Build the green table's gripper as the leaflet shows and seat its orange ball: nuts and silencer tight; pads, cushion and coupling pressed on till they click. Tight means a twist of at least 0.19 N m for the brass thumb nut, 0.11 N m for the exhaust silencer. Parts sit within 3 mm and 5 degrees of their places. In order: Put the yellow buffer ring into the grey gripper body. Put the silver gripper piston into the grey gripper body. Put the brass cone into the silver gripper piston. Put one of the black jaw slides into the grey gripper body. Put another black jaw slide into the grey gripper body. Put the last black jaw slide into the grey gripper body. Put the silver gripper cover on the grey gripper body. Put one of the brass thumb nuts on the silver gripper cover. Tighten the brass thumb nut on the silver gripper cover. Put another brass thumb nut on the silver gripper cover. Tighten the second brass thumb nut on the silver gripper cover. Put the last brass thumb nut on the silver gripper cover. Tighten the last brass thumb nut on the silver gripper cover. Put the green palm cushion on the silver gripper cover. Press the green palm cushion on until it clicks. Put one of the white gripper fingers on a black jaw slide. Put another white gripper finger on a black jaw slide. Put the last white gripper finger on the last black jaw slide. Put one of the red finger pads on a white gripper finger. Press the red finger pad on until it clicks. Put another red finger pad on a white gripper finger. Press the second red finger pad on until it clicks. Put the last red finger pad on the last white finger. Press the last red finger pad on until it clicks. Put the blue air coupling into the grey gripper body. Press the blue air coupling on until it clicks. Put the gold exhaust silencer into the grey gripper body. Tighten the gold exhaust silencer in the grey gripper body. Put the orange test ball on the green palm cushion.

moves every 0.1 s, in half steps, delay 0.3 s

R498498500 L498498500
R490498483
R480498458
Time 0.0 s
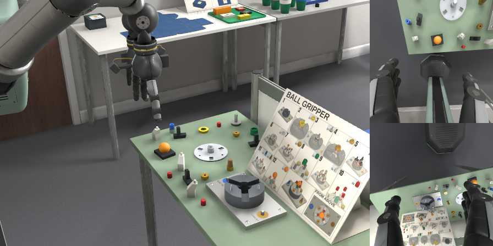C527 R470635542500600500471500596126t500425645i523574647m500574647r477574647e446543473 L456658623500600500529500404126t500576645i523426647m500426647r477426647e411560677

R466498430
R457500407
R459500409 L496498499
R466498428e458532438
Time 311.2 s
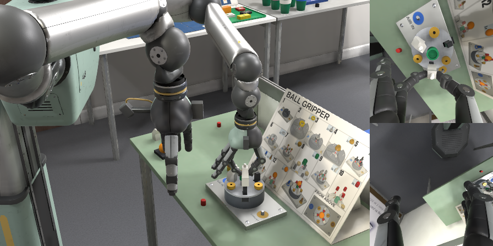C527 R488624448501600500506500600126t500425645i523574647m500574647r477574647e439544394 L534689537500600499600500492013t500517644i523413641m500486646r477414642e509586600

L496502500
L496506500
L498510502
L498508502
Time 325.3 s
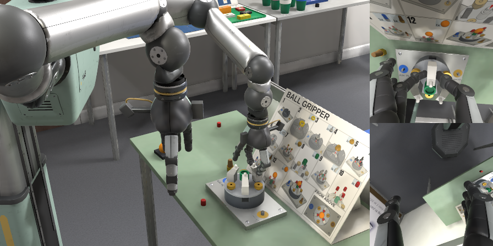C527 R489624448501600500506500600126t500425645i523574647m500574647r477574647e439543394 L544696551500600501544501410013t500517644i523422645m500486646r477419644e507591606

L498498502
hold
hold
hold
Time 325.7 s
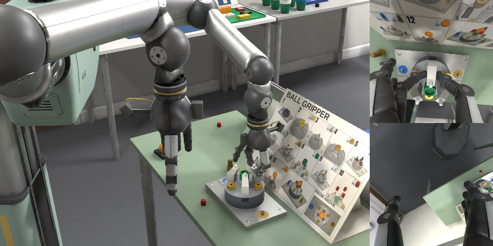C527 R488624448501600500506500600126t500425645i523574647m500574647r477574647e439543394 L544697551501600501544501410013t500516644i523422645m500486646r477419644e507591606

hold
hold
L496498500
L494498501
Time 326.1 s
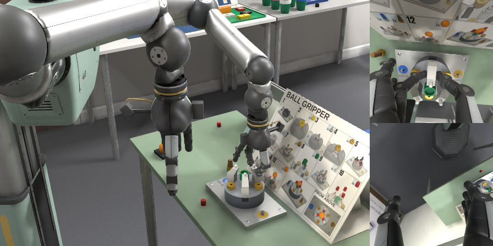C527 R489624448500600500506500600126t500425645i523574647m500574647r477574647e439543394 L544697551501600501544501410013t500516644i523422645m500486646r477419644e507591606

L494498501
L494498501
hold
L496500500
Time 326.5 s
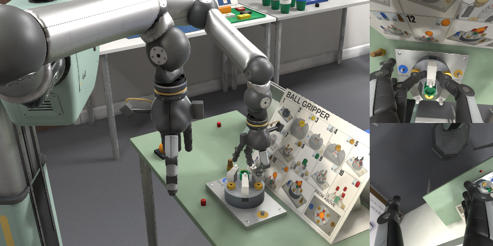C527 R489624448500600500506500600126t500425645i523574647m500574647r477574647e439543394 L543697551501600501544501410013t500516644i523422645m500486646r477419644e507591606

hold
hold
Lt500491497m500514495r500501500
Lt500497499m500505499
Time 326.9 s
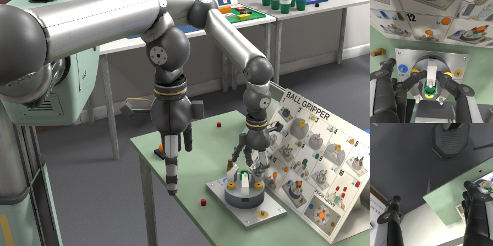C527 R489624448501600500506500600126t500425645i523574647m500574647r477574647e439543394 L543697551501600501544501410013t500516644i523422645m500486646r477419644e507591606

Lt500501500m500499500r500499500
L498502502r500499500
Lt500501500
L496496500t500501500m500499500
L492470501500498500500t500503500m500497500
L482446498500496500500t500504500m500496500
L443446492500492500500i500494497r500495497
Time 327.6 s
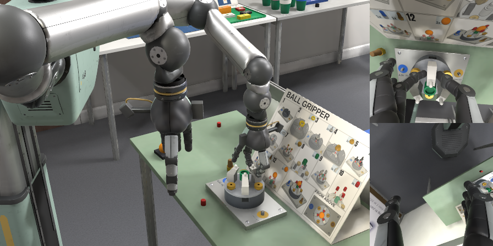C527 R489624448501600500506500600126t500425645i523574647m500574647r477574647e439543394 L543697551501600501544501410017t500518645i523422645m500484646r477418644e507592606

L402458485500488500500i500486492r500489493e495470525
L381470483500484500500i500482489r500488492e494472521
L377484483498482502500t500501500i500485490m500499500r500488491e501480506
L385518482498480502500i500489492r500489492e503500490
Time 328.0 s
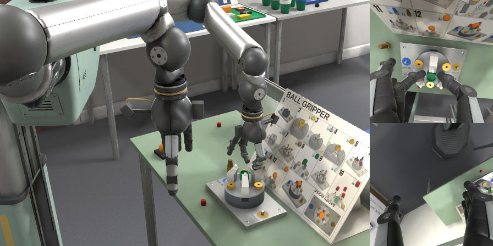C527 R489624448500600500506500600126t500425645i523574647m500574647r477574647e439543394 L537688550500600501547501412024t500522645i523420644m500480646r477418644e507587610

L404556486500480502500i500494495r500492493e506530477
L441588490500482502500i500496497r500495496e502564480
L476602499498486502500e493584491
L494590503498492500500i500498498r500496497
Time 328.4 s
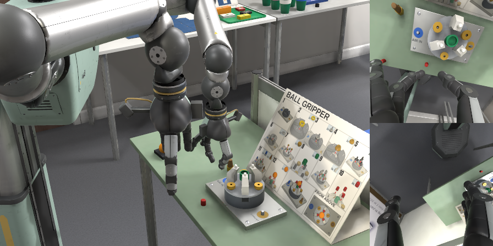C527 R488623448501600500506500600126t500425645i523574647m500574647r477574647e439543394 L511686546500600500558500419026t500523645i523401633m500479647r477403633e506583612

L498564504
L498532502r500498498
L496508500
hold
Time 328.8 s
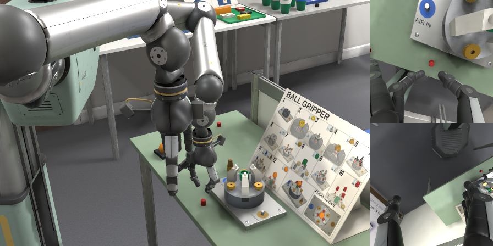C527 R489624448500600500506500600126t500425645i523574647m500574647r477574647e439543394 L504706544499600500567501425027t500523645i523398630m500479647r477399631e506598608

hold
hold
hold
L500498502
